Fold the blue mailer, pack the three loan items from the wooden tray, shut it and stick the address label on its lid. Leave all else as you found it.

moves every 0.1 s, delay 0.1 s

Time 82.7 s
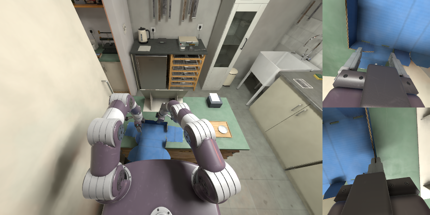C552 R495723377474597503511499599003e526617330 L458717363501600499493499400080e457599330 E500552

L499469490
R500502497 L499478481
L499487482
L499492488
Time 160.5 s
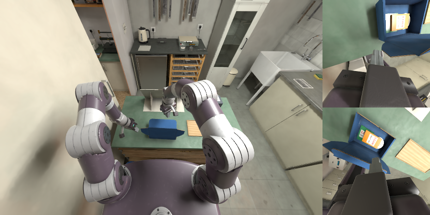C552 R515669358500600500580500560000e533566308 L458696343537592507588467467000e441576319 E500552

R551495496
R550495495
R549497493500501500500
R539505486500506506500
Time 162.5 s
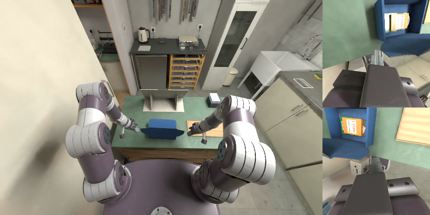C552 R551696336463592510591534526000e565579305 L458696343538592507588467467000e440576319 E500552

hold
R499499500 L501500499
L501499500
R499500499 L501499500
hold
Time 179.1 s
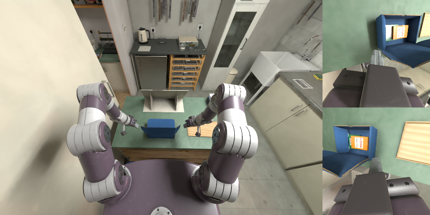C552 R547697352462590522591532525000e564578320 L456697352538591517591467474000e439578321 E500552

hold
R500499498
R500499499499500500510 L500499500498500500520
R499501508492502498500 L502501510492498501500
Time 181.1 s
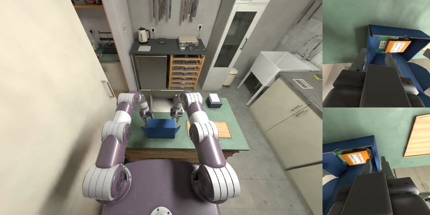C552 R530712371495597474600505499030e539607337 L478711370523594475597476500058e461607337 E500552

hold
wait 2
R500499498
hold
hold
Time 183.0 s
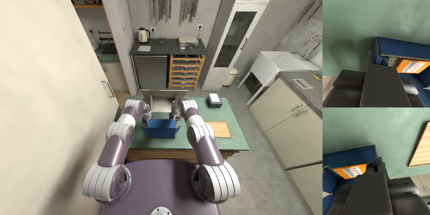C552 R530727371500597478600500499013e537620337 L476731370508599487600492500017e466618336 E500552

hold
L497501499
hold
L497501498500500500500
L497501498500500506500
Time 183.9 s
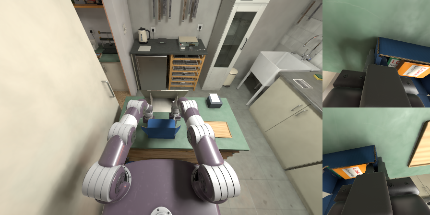C552 R530727371500598478600500499013e537620337 L475731370494599487600506500015e470619336 E500552

L498504498500500511500
L498504498500500508500
hold
hold
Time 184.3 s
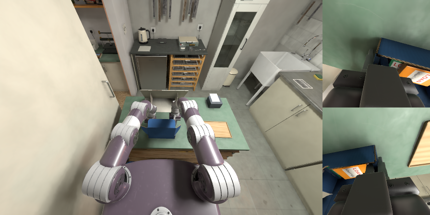C552 R530727372500598478600500499013e538620338 L474731370483598487599517500020e474621335 E500552

hold
hold
R501499500
hold
R501499501
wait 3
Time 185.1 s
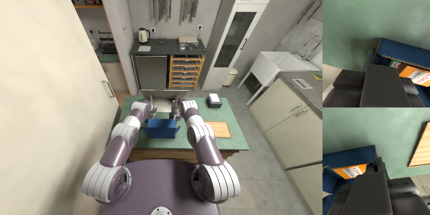C552 R530727372500598478600500499013e538621338 L474731371483598487599517500020e474622335 E500552

L499504497499499504520
hold
hold
hold
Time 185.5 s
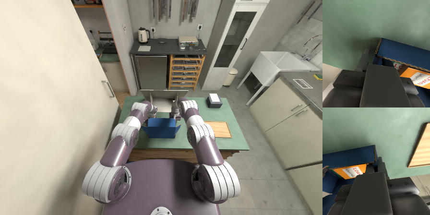C552 R530727372500598478600500499013e538620337 L474733370481597486598519500040e474623335 E500552

L501489499499500499500
R500499498 L504471500497500492500
L505457501494500487500
L503453502491499486503
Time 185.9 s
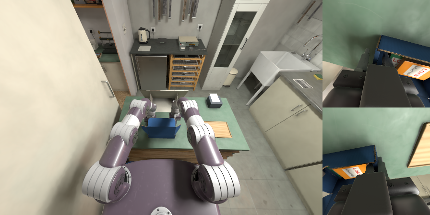C552 R530727372500598478600500499013e537620337 L475725370488598484599513500040e473618335 E500552

L501463502491499489500
L500480501495500494500
L500494499498500498500
hold
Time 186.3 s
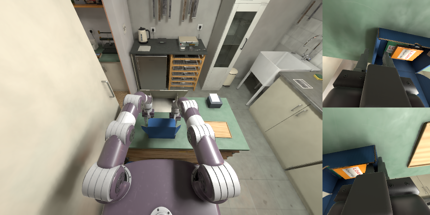C552 R530727372500598478600500499013e538620337 L476713371500597475600500500043e468609336 E500552

L500499498500500500460
L500499498500500500460
L500499499500500500471
hold
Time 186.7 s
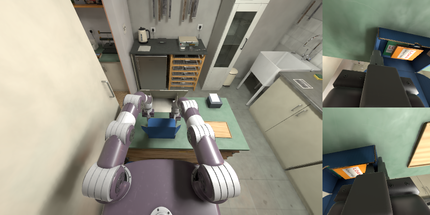C552 R530727372500598478600500499013e537620337 L476713371500597475600500500000e468609336 E500552

L502501499
L505504498
L506508499
L504512499
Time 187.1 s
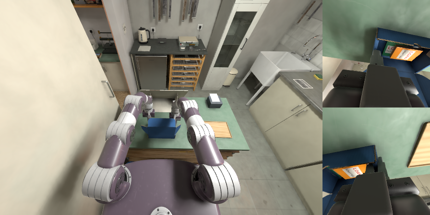C552 R530727372500598478600500499013e538620337 L477715371500597475600500500000e468610336 E500552

L501511499
L500507499
hold
hold
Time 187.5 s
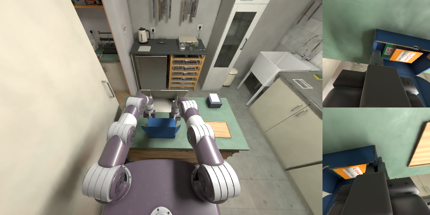C552 R530727372500598478600500499013e537620338 L478717372500597475600500500000e469614337 E500552

R500499500500499500510 L499505499
R500500499499499500505
R501506498498500500500
R501513496497500500500
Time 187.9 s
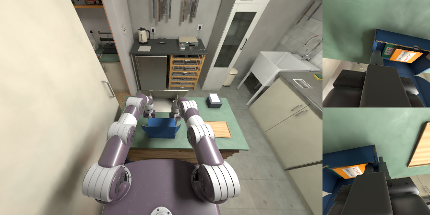C552 R530728372500597477600500499018e537621338 L478717372500597475600501500000e469614337 E500552

R501514494497500500500
R500511493
R500506490
R500503488 L500504499
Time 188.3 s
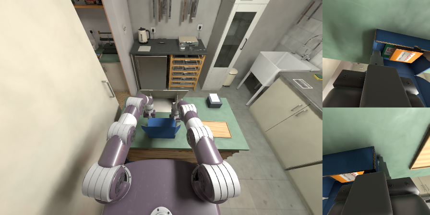C552 R530733370500597474600500499019e538627337 L478717372500597475600500500000e469614337 E500552

R500502487
R499500488
R500499487
R500499488500500500505
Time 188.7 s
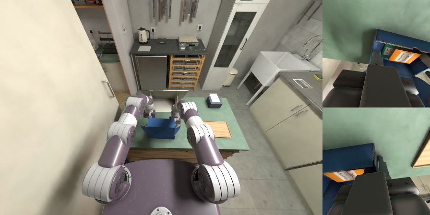C552 R530733365500597474600500499019e537623337 L478717372500597475600500500000e469614337 E500552

R500499492
R500499497500500500506
hold
hold
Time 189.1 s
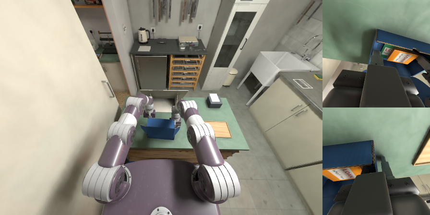C552 R530733362500597474600500499030e537621337 L478717372500597475600500500000e469614337 E500552

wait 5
R499499500
hold
R499500500
hold
hold
R499499499500500500494
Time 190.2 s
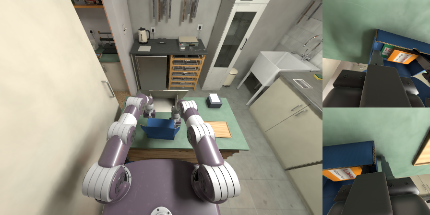C552 R530733362500597474600500499030e537621337 L478717372500597475600501500000e469614337 E500552

hold
hold
R500500500
R500499501
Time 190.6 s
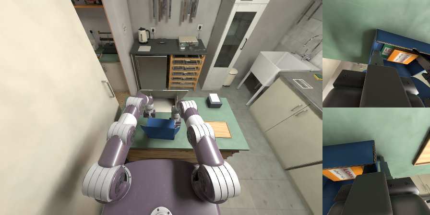C552 R530733362500597474600500499024e537621337 L478717372500597475600500500000e469614337 E500552

R501494504500505500500
R502487508500509500500
R502477512501507500500
R502468513502502500500 L499503498
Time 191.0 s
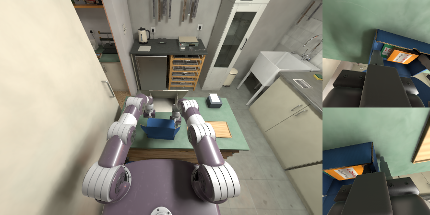C552 R530730365498597474600500491024e538619338 L478717372500597475600500500000e469614337 E500552

R501459508 L498493499501504499500
R502454501501500500476 L495481500504508499500
R512459494503500502500 L484475499506506496500
R523469488505500505500 L471477495507502492500
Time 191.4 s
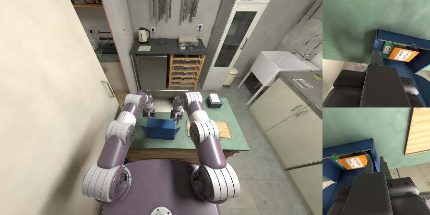C553 R532713367497597478600501491006e539605336 L476712371499598478600499493000e469609335 E500552

R529479485509500508500 L464480494508500490500
R529486484511500510500 L464481493508500490500
R523489483511498510500 L469484486508504488500
R515490483511494509500 L474487478508509487500
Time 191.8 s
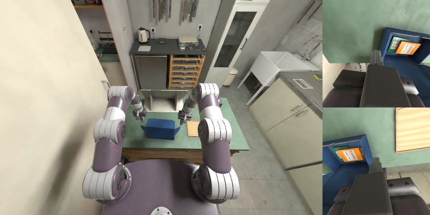C552 R543705362485598491599514492000e550588333 L462704369513599490599486491000e456593334 E500552

R510490482511492508500 L477488473509511487500
R508490482510492508500 L481487470510511488500
R506490481510492508500e518490488 L493488464511512488500
R503491480511492508500e516492487 L505489461511512490500e485483485
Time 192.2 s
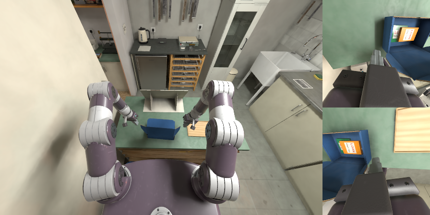C552 R548701355474596504596526505000e559580328 L453699358530595500592471474000e443583328 E500552

R496492478511492507500e510492486 L507493473507508494500e492490492
R490492477509492505500 Le498496500
R490495482506494503500
R493497489503497502500
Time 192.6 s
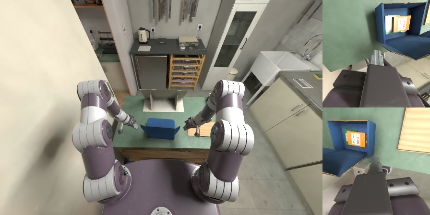C552 R546697346465593513593532519000e563576322 L455696349537593505587467463000e438577324 E500552

R496499494501499501500
hold
hold
hold
hold
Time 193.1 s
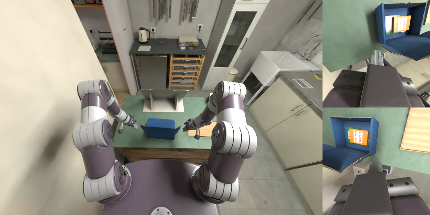C552 R544696344464592514592533521000e563575320 L455696349538593504587467463000e438577324 E500552

hold
hold
R500499498
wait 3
R498498499500499500500 L506499500
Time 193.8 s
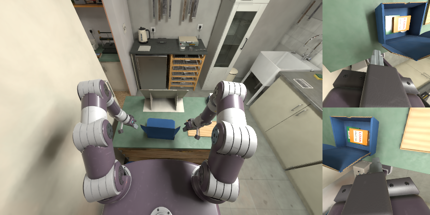C552 R545696344463592514592533521000e563575320 L455696349538593504587467463000e438577324 E500552

R496498499 L511499501
R495498500501500500500 L512499502501499499500
R495499501502501500500 L510499502502499499500
R495498502503502501500 L509499504504498499500
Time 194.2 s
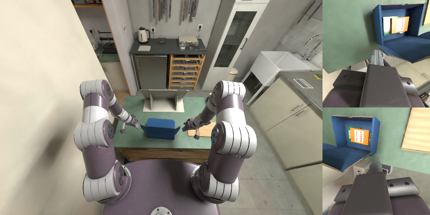C552 R543696344463592514592533522000e562575319 L459696350538592505587466464000e441577325 E500552

R494498502503502501500 L508498506505496499500
R493498503504503500500 L508497507505495499500
R493498505505505499500 L509496508506495500500
R492497507506506498500 L512496508508494500500
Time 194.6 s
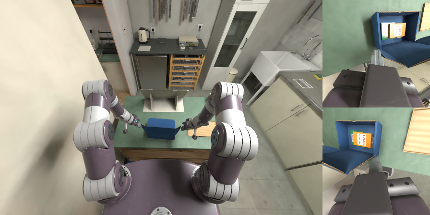C552 R541696345464591519592533520000e560575318 L462696353538592512588468466000e443577324 E500552

R489496509507506498500 L514496509509493500500
R485496508508508497500 L516496508509491501500
R482496507508510497500 L519496506509489502500
R480497505507510497500 L522497503507489502500
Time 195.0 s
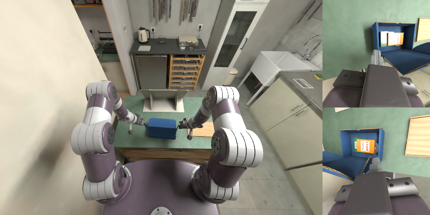C552 R536695349469590531595528513000e553575312 L467695357535590526592472472000e448577320 E500552

R479499503505510498500 L522499500506490501500
R486503500 L515503498503494500500
R494506498 L507507498500498500500
R499509498499500500500 L502509498
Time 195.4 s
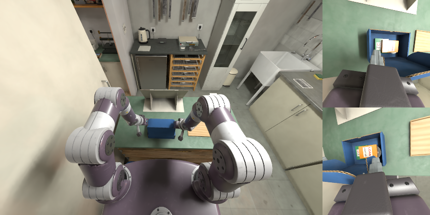C552 R529695351477589541597523503000e544578306 L475695358529588538596477482000e457578315 E500552

R499509498 L501509499499500500500
R499505498 L500506498
hold
hold
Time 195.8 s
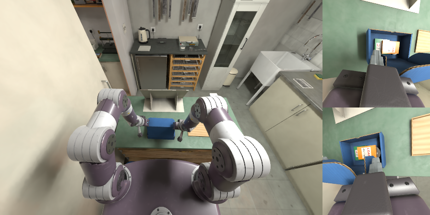C552 R529698350478589540597523503000e544580306 L475698357528589536596476483000e458581316 E500552

hold
hold
hold
R500508506494497501500 L500506501494498500500
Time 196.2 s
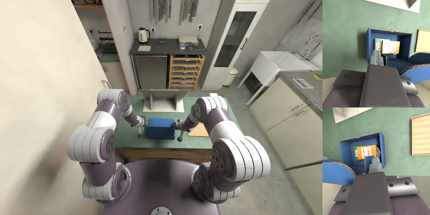C552 R529698350478589540597523503000e544580306 L475698357528589536596476483000e458581316 E500552

R500515512488495501500 L499513502488496500500
R501518515484496501500 L499515506484496500500
R501513514484498501500 L500514510483498500500
R501512513484499501500 L500515513484500501500
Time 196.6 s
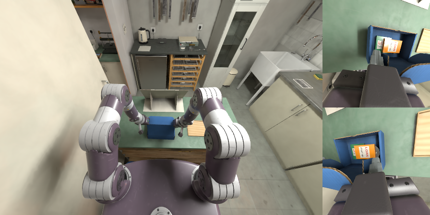C552 R529703356475594523597525503000e545582320 L475702360527594522596474492000e458582324 E500552

R500513512486500501500 L500515512486501501500
R502515512487501500500 L499517512488500501500
R503518515491500501500 L498519516492500501500
R503520518495500502500 L498522519495500499500
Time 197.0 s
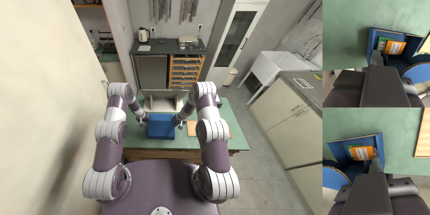C552 R529709361474596503596526498000e546586333 L475708365527596502596473497000e458588333 E500552

R502521519499500504500 L499523519499500496500
R501517517501500505500 L499519516501500495500
R501509509 L500510509502500496500
R503496503
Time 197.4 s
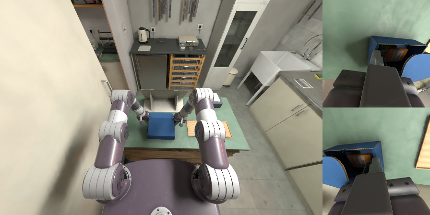C552 R530717368468595500595532497000e549598336 L475716372532595498595468498000e455601336 E500552

R511476499 L500500499
R516459498
R510449498
R497447498499500500540
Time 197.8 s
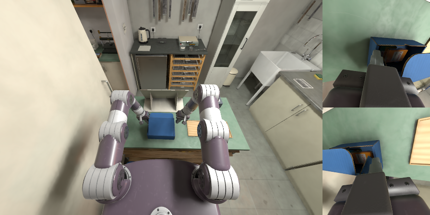C552 R535706368468595502595532498000e552591335 L475716373533594499594467497000e455602337 E500552

R482451500499500500540
R469460502499500500540
R456474503499500500540
R454486503500495500530
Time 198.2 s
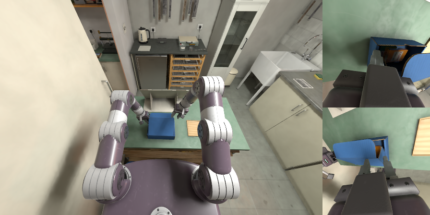C552 R526688369468595501595532497054e548576329 L475716373533594499594467497000e455602337 E500552

R468495502503482497500
R483498500505471495500
R491499499506465494500
R492500499506465494500
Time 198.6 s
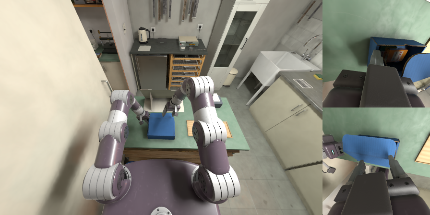C552 R514686370473596497593527526070e538576328 L475716373533594499594467497000e455602337 E500552

R492500500505465494500
R491501499505465494500
R492501499506465494500
R492501499506465494500
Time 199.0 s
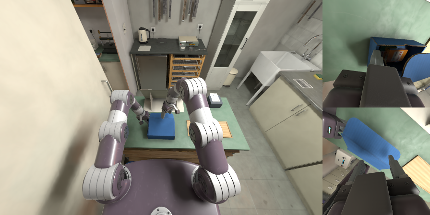C552 R510686370484598493568516571070e533578328 L475716372533594499594467497000e455602337 E500552

R491500499506465493500
R492501499506466493500
R492501500506467494500
R493500500505471495500
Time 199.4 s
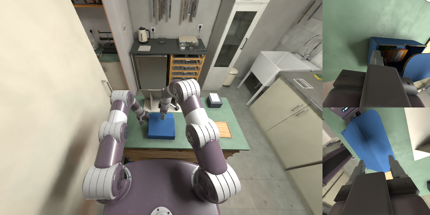C552 R507687370496600497525504597070e526579326 L475716373533594499594467498000e455602337 E500552

R495499499503483497500
R499499499502493499500
hold
R501499499500500500500
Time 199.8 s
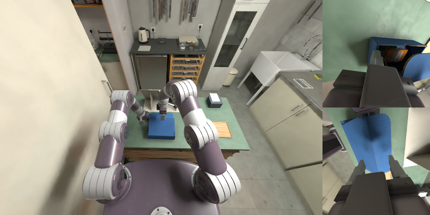C552 R505687371500600500502500600070e523579325 L475716373533594499594467497000e455602337 E500552

hold
hold
R501511502 L501501499
R501523504500501500500 L501503499
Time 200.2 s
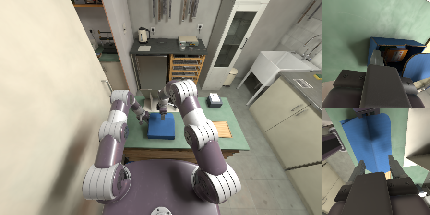C552 R505687371500600500502500600070e523579325 L475716373533594499594467497000e455602337 E500552

R502527503
R502524501
R501520496
R500515491
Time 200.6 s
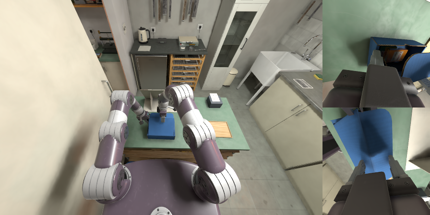C552 R505698372500600500503500600070e522587329 L475716373533594499594467497000e455602337 E500552

R500512487
R500512485
R500511486
R500508488
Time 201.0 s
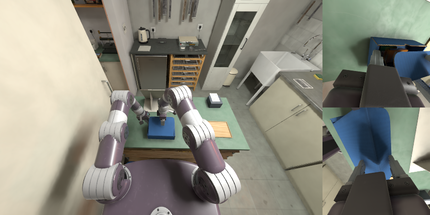C552 R505703368500600500503500600070e521589329 L475716373533594499594467497000e455603337 E500552

R500506491
R500506492
hold
R501502496
